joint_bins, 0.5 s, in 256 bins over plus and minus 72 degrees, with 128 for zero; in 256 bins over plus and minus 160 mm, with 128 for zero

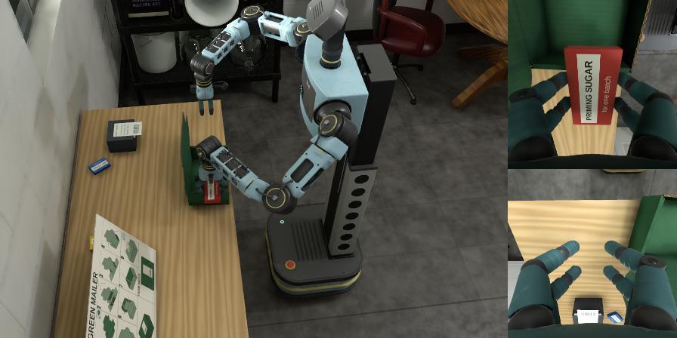R joints 71 55 -83 104 78 -85 -41, 463 -236 956, 0 0 -100, 0 100 0, 30, tips 19 -23 131, 19 23 131, -19 23 131, -19 -23 131. L joints 47 31 -61 95 54 -96 50, 470 131 901, 1 1 -100, -100 5 -1, 52, tips 18 35 131, 19 -34 131, -19 -34 131, -19 35 131. Torso joints 777. Base. Camera 469 1278 2395, -8 -63 -77, -99 12 1

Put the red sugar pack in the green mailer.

128 128 128 128 128 128 128 69 128 128 128 128 128 128 128 128 128 128 128 128 136 101 120 103 125 131 129 86 128 128 128 128 128 128 128 128 128 128 128 128 128 128 128 128
